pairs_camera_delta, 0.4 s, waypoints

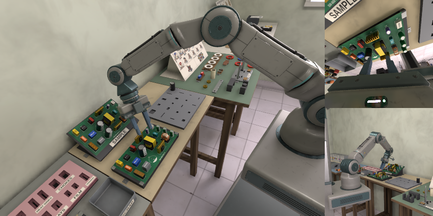R -71 81 694, 35 90 28, 79 -44 42, 40. Base. Camera 1398, -9 -78 -63

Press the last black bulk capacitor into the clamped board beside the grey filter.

position x=+41 y=-88 z=+105 rotation rx=+9.8 ry=+14.8 rz=+17.3 | base forward=+0 left=+0 turn_left=+0.0
